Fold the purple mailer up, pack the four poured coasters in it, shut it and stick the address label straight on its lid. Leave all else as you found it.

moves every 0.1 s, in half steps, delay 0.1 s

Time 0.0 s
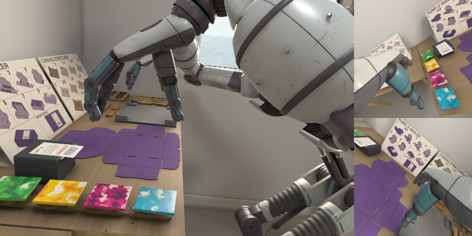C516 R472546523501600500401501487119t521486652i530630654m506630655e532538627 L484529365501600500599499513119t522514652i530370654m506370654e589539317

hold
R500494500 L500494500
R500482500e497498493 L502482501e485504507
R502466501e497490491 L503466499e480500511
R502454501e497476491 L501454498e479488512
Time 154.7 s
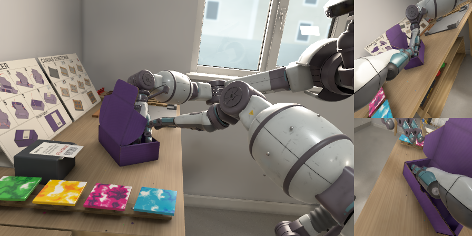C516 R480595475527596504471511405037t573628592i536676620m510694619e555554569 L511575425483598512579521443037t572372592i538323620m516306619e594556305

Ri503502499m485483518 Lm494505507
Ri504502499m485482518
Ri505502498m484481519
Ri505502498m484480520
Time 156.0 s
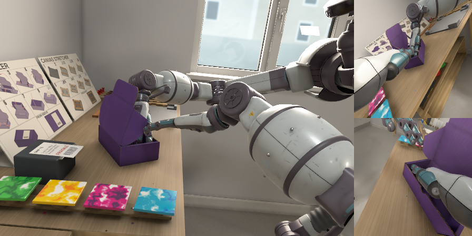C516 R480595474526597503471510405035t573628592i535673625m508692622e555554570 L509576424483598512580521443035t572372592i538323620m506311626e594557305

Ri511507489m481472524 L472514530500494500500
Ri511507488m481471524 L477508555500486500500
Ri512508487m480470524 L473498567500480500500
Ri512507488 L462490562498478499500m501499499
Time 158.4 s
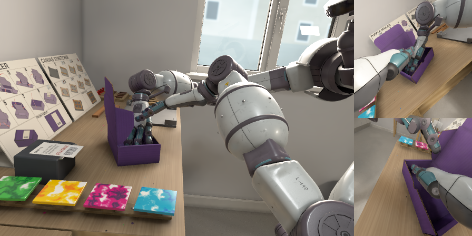C516 R480594474525597502471509405035t573628592i538677620m506690625e555554570 L505566449493599514596510473033t572372592i538323620m506315631e566569336

Ri511506490 Lm500496495
hold
R502510501i510502496 L501494498502500494500
R502480497i510505490 L509482494505500486500m500500499
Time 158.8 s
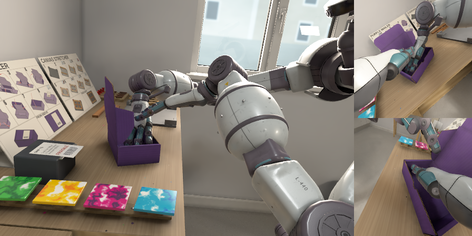C516 R480594474525597502472509405035t573628592i538677621m505689626e555554570 L505567449493599514596510473033t572372592i538323620m506313630e566569336

R501464496i510507488m485468523 L513472492508500481500
R501464498i507508487m492473518e470456484 L514470490508500481500m500500499
R496466527i506506488m497487508 L510478492505500486500m500494493
R489464563i504502494m501497502
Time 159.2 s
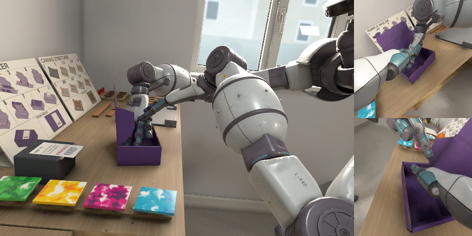C516 R480586473528596507471516406023t573628592i546678618m490664646e552549568 L508561447505598518596501473032t572372592i538323620m506317634e564567336

R481470587i493499501m502512492 L491500513503494492500
R481484594506498499500i490499504m512525483 L474508531506484485500
R477494593508488503500i491498504m510523482 L461514539506478480500m500500499
R470500589509478504500i495497505m510516486 L456518540508478478500
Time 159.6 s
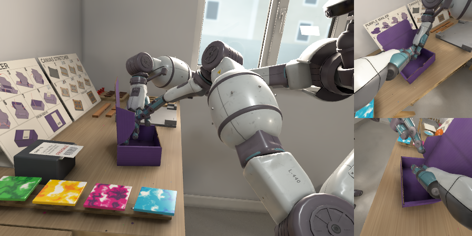C516 R477580492529595512472521406031t573628592i541680615m497678637e554543575 L506561451513597523598492481034t572372592i538323620m506313630e560568343

R472502583511472505500m507508492e495472507 L458532537506478480500
R478506577512470508500 L461548532505480482500m500494493
R498506559510478507500i500499501 L472564522504486488500m500494493e505524521
R524512536 L488578511e524530497
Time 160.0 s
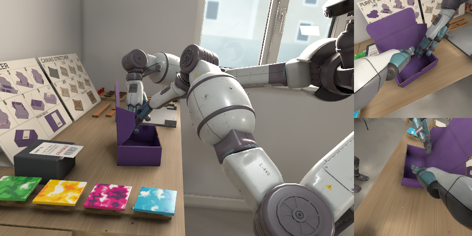C516 R471581510521595524490526404035t573628592i537678619m506689626e554539577 L497569459523593530597477495033t572372592i538323620m506314631e557572353

R526510515 L499582502m500497495
R514504505 L504580498m500499499
L503566495m500500499
L505554496m500499498
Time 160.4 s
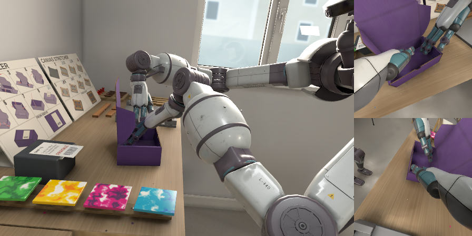C516 R475582513520595525492527404035t573628592i537677620m506689626e557539580 L497583459524592530597477496033t572372592i538323620m506314630e562577351

R507502497500502500500 L507536493502502501500m500501501
R519502496500506500500 L505524486499508497500m497499498
R528502490500510500500 L499516477500516493500
R535504485500514500500 L496512471500522490500
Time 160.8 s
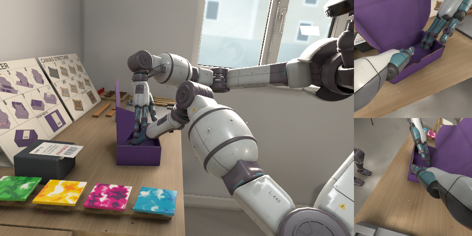C516 R478582513520595525490528404035t573628592i537677620m506689626e558540582 L498590458520593530598481494036t572372592i538323620m511309624e567580348

R538504480500516500500 L498510464500524490500m494502502
R539502478498516499500 L496508463501524491500m493502502
R539500476498516499500 L494508462501524491500m492502503
R539502476498516499500 L493508461498524492500m491502503
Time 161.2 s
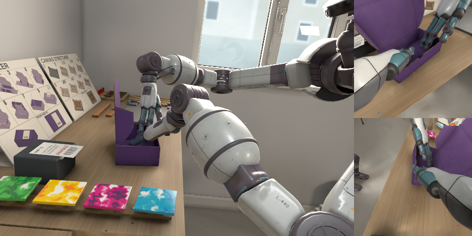C516 R487582508523595523478528406035t573628592i537677619m506689626e565542588 L498590450526593525595481474037t572372592i538323620m510307620e570577340

R537500474498516499500e520498521 L493506464498522492500m491503504
R535502473498516499500 L492506463498522492500m491505506e498478479
R516498480500512500500 L493506471498514492500m491506507
R492492490i502500500 L496508485498504492500m492507508
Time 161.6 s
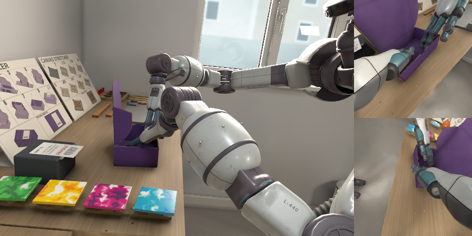C516 R495582503526595520466528410035t573628592i536678619m506689626e568542591 L497590443530593520588481457037t572372592i538323620m507306620e570574335

R484492499 Lm492507509
hold
R497500501 Lm492509511
Lm492510511
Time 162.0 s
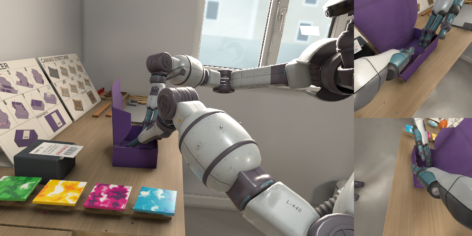C516 R493581502526595520466528410035t573628592i538677619m506689626e566541590 L496590442530593520588482456037t572372592i538323620m507307622e571574335

R497500501 Lm493511511
R493482517493496503500 Lm493511511
R484454540482488509500 L501510498m493510510
R479448563475484515500 L500498500m493511511
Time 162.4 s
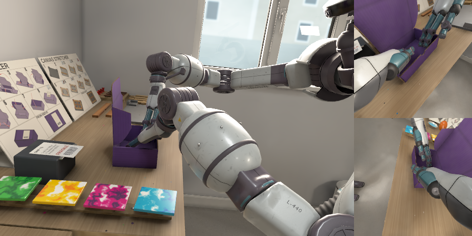C516 R492579503525595518467526409035t573628592i538677619m506689626e567541591 L496590442529594520588482456036t572372592i538323620m506308623e571574335

R474464577473484515500 L499484502m493511511
R463484586474486513500 L497478501m494510510
R449496591477488513500 L497478501m497508508
R440504587479490512500e511508505 L496486519497502493500m498505505
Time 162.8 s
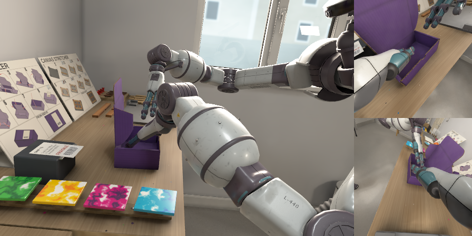C516 R484571520512599499477502403035t573628592i538677619m506689626e576542598 L496586442531593519588479457031t572372592i538323620m500318633e568572336

R433508580479488512500e491506492 L493494546498508496500m502498499
R420516559482486512500e466508469 L491500559499510497500m506492492
R406522535485486511500e441508445 L493506556501510498500m507491491
R397522512489484512500e422498427 L498518535500508500500
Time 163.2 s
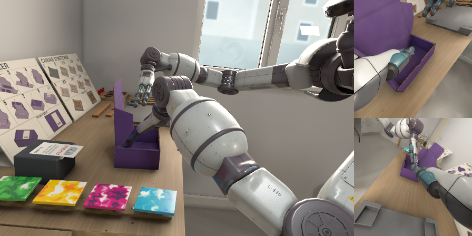C516 R469573535504599484487484402035t573628592i538677619m506689626e570543592 L494585452535592517585477452033t572372592i538323620m503315630e561572345

R395516501495486511500 L503534509
R406510481500488507500 L507544493
R419504459502490504500 L511548488
R444504461504494501500 L510544490m496504504
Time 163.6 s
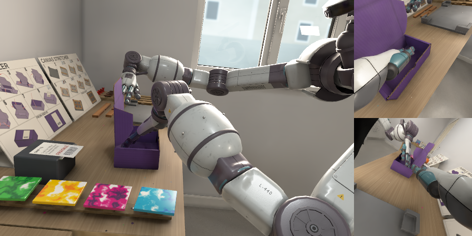C516 R448576533500597477498477403035t573628592i538677619m506689626e551539572 L495590454532593517584480450037t572372592i538323620m511306620e564575344

R474506482 Lm495505506
L500524500m494509512
R498502503502500501500 Lm493510514
Lm492511515
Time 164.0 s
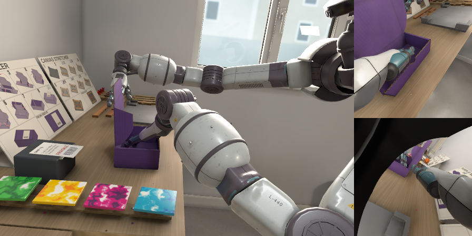C516 R444576530501598479500479402035t573628592i538677619m506689626e548537568 L496593453529594519585484450038t572372592i538323620m514303616e566576343

Lm491512515
R495504482500496500500 L499524497m490510513
R497504462500494500500 L501528498m489511514
R509504455 Lm489512514
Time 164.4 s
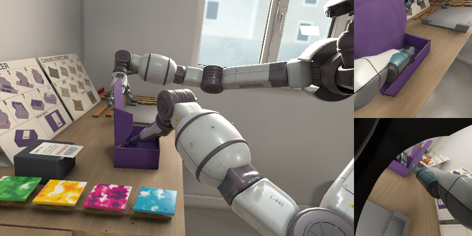C516 R444576527500598479502479402035t573628592i538677619m506689626e547538567 L496593453527594519585485450038t572372592i538323620m512304618e567577342

R525504467500502500500 Lm488514516
R543504486500510500500e550530561 L498526499m487515518
R556504500498518499500e571532580 Lm486516518
R563504500498526499500e582532586 Lm486517518
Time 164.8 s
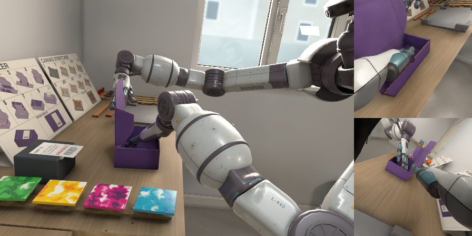C516 R449576521500598480500480402035t573628592i538677619m506689626e552542573 L495593453527594520585487449038t572372592i538323620m511304618e567577342

R564504491496530499500e586530583 Lm485518518
R560504483496532499500 Lm486519520
R557506476498532499500i501500500 Lm486520520
R556504471497532501500 Lm486522521
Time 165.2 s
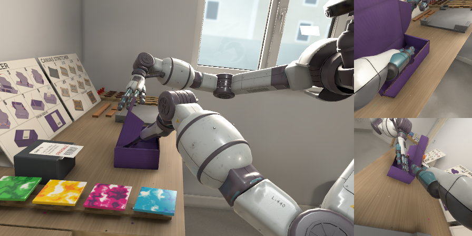C516 R462576520495598481478480404035t573628592i536677619m506689626e570548590 L495593454526595520585488448037t572372592i538323620m508306620e567577342

R555504465497530501500i502500500 Lm486523521
R540504474497520501500i503500500 Lm486524522
R516504487i504500500
R502504494498500499500
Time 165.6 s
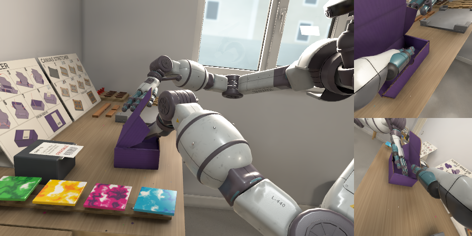C516 R474576514491598482457480412035t573628592i535677619m506689626e583549600 L495592454525595520585488448036t572372592i538323620m506307622e567577342

Ri505500500 Lm488524522
hold
R497504501 Lm488525522
R480504508502488501500i504499501 Lm488526523
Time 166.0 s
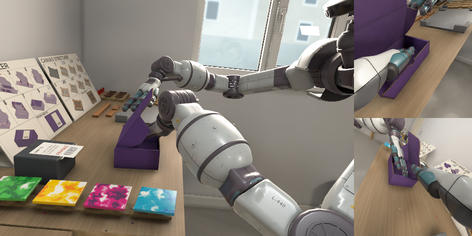C516 R474576513492598481457479412035t573628592i537678619m506689626e583549600 L495592454525595520585488448036t572372592i538323620m506308622e567577342

R456502518502476501500i504499501
R443502524502470501500 L497534483490504476500m488526523
R440504524502470501500e436490451 L489538470490516476500m488527524
R439504521503470499500e431482445 L484540463488526475500
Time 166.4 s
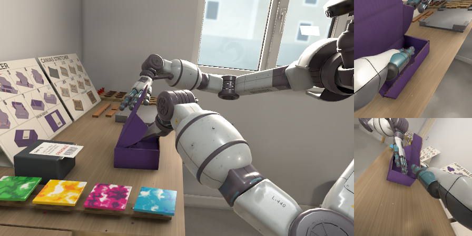C516 R465576517494598479472478406035t573628592i540678619m506689626e575549594 L494593453525595518582489444036t572372592i538323620m506308622e567577342

R440506520503470499500i500498502 L480542462487526474500m488528525
R440508517503472499500 L486542471487518474500m488529525
R441508515503472499500i499499501 L494542484m487530526
R458506508503480499500i499500500
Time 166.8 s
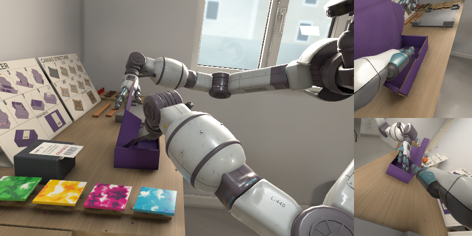C516 R453576521499598478496478403035t573628592i539676621m506689626e557544578 L491593447526595514571491430036t572372592i538323620m507308623e567574340

Ri498501499 Lm487531526
R493506503
hold
R494504501501500498500 Lm487531525
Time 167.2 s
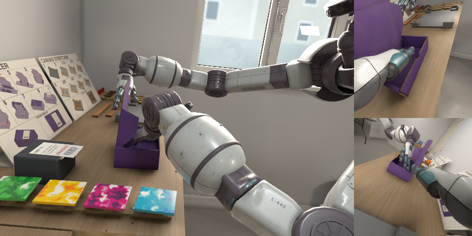C516 R451576522499598479500479402035t573628592i538677620m506689626e554543575 L491593447526595515571491430036t572372592i538323620m507309624e567575340

R494504498 Lm487532526
R498504499 Lm486532526
R515506503500502500500
R534508507500506500500 Lm486533526
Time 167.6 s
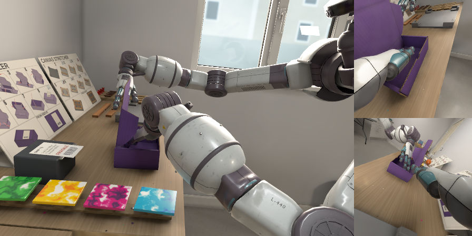C516 R452576522500598479500479402035t573628592i537677620m506689626e554543575 L491593447526595515571492430036t572372592i538323620m507309624e567575340

R549510502500514500500e559520562
R555510494498520499500e570520568
R559512485498524499500i502500500e576520567
R559512475498528499500i503501499 Lm486533525
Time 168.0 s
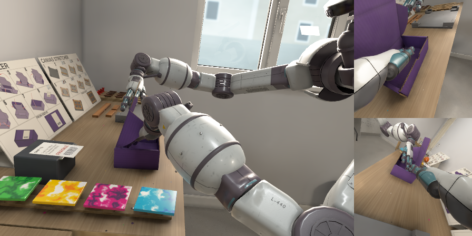C516 R464577522497598480485480403035t573628592i535676620m506689626e569548590 L491593447526595515571492430035t572372592i538323620m507310625e567575340

R557510466498530499500i504501499
R548508465497526501500 Lm486533525
R526506477497514501500i505502498 Lm486533525
hold
